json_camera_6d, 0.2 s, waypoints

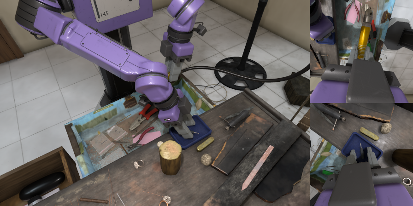R 100 76 616, 52 64 56, -25 74 -62, 36. L 52 -92 656, -12 72 69, -43 -66 62, 23. Camera 633, -6 -65 -76
{"right": {"position": [0.100, 0.076, 0.616], "rotation": [0.817, -0.179, -0.548, -0.252, 0.745, -0.618], "gripper": 0.036}, "left": {"position": [0.052, -0.092, 0.656], "rotation": [-0.896, 0.221, -0.384, -0.428, -0.661, 0.617], "gripper": 0.023}}

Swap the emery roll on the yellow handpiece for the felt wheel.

{"right": {"position": [0.100, 0.075, 0.616], "rotation": [0.817, -0.180, -0.549, -0.252, 0.745, -0.618], "gripper": 0.038}, "left": {"position": [0.052, -0.092, 0.655], "rotation": [-0.898, 0.223, -0.380, -0.426, -0.658, 0.621], "gripper": 0.000}}
